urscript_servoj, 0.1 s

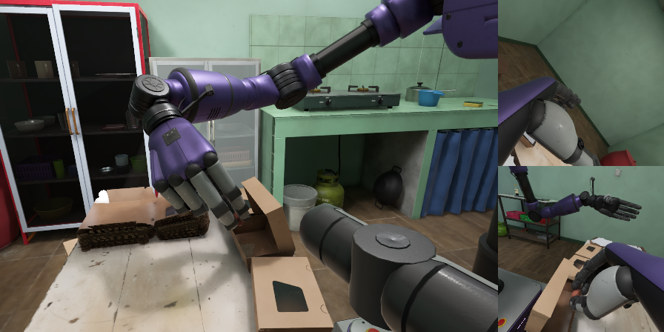R joints 57 22 -53 66 103 -90 -49, 685 -112 105, -49 11 -86, 0 99 13, 16, tips 27 60 218, 41 100 219, 10 103 219, -17 75 98, -39 73 89. L joints 4 17 16 114 65 -43 55, 789 398 311, 51 -86 -2, -85 -51 13, 168, tips 26 18 216, 37 -182 218, 7 -183 219, -22 -184 213, -49 -181 180. Torso joints 392. Camera 774 463 405, -20 -93 -32, -98 21 0
servoj([1.0036, 0.3788, -0.9247, 1.1458, 1.7894, -1.5651, -0.8602]) # right
rq_move(231) # right
set_thumb([0.027, 0.060, 0.218]) # right
set_index([0.041, 0.100, 0.219]) # right
set_middle([0.010, 0.103, 0.219]) # right
set_ring([-0.017, 0.075, 0.098]) # right
set_little([-0.039, 0.073, 0.089]) # right
servoj([0.0696, 0.2981, 0.2708, 1.9957, 1.1391, -0.7469, 0.9540]) # left
rq_move(0) # left
set_thumb([0.026, 0.018, 0.216]) # left
set_index([0.037, -0.182, 0.218]) # left
set_middle([0.007, -0.183, 0.219]) # left
set_ring([-0.022, -0.184, 0.213]) # left
set_little([-0.049, -0.181, 0.180]) # left
set_torso([0.392])

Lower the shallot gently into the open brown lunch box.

servoj([0.9952, 0.3829, -0.9233, 1.1511, 1.7938, -1.5663, -0.8599]) # right
rq_move(254) # right
set_thumb([0.027, 0.068, 0.216]) # right
set_index([0.041, 0.098, 0.218]) # right
set_middle([0.010, 0.097, 0.217]) # right
set_ring([-0.018, 0.076, 0.097]) # right
set_little([-0.038, 0.073, 0.089]) # right
